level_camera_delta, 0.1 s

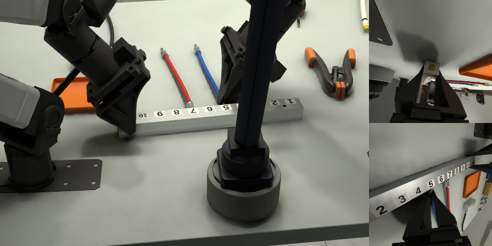R 62 558 856, -58 81 -9, -80 -59 -14, 10. L -95 561 799, 62 78 10, -16 0 99, 30. Camera 578, 0 58 82, 100 1 0

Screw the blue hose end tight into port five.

R498499500507500454495 L500500500500500500490
